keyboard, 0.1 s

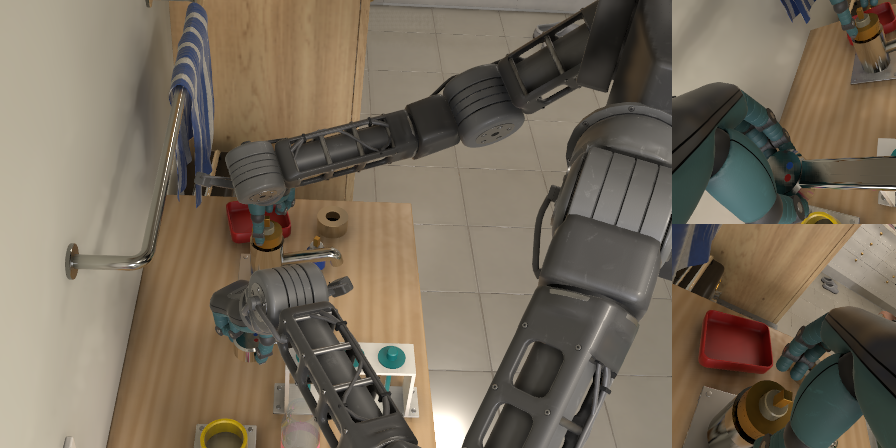R -59 1023 1092, 0 100 1, 25 -1 97, 62, tips 15 8 124, 24 85 125, 6 86 125, -10 40 66. L -66 949 774, 0 100 0, 62 0 -78, 36, tips 15 -20 124, 24 -71 126, 7 -71 126, -10 -43 56. Base. Camera 1155, 4 68 73, 100 -5 0

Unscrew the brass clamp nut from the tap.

R> f5 x1 L> x15
